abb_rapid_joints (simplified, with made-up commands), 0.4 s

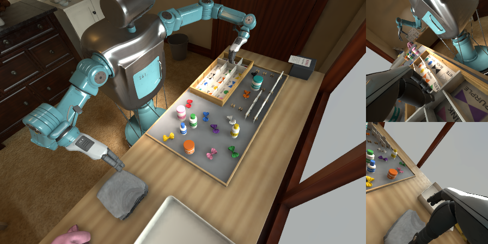R joints 12 65 47 122 82 -102 6, 417 -458 212, 0 0 -100, 99 17 0, 96, tips 15 -12 123, 21 106 124, 4 106 125. L joints 82 81 -70 81 128 -87 -94, 452 443 74, 0 -8 -100, 2 100 -8, 0, tips 15 -40 124, 20 -54 126, 4 -55 125. Torso joints 153. Base. Camera 807 -487 763, -39 44 -81, 81 59 -7
T_ROB_R: MoveAbsJ [12.5,64.6,47.5,121.9,81.6,-101.8,5.8], v10, fine, tool0;
T_ROB_R: g_MoveTo 96.0;
T_ROB_R: Set_thumb [15.0,-12.0,123.1];
T_ROB_R: Set_index [21.2,105.6,124.2];
T_ROB_R: Set_middle [4.1,106.3,125.3];
T_ROB_L: MoveAbsJ [81.9,80.8,-70.5,81.4,128.5,-87.0,-94.3], v10, fine, tool0;
T_ROB_L: g_MoveTo 0.0;
T_ROB_L: Set_thumb [15.0,-39.6,124.5];
T_ROB_L: Set_index [20.1,-54.4,125.7];
T_ROB_L: Set_middle [4.4,-54.7,125.4];
Set_torso [153.2];
Set_base [0.0,0.0,0.0];

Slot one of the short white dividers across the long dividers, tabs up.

T_ROB_R: MoveAbsJ [12.5,64.7,47.4,121.9,81.6,-101.8,5.8], v10, fine, tool0;
T_ROB_L: MoveAbsJ [81.2,80.6,-70.7,81.1,128.5,-86.4,-95.0], v20, fine, tool0;
T_ROB_L: g_MoveTo 0.8;
T_ROB_L: Set_thumb [15.0,-38.3,124.6];
T_ROB_L: Set_index [20.2,-55.4,125.7];
T_ROB_L: Set_middle [4.4,-55.6,125.4];
Set_base [0.0,0.1,0.0];
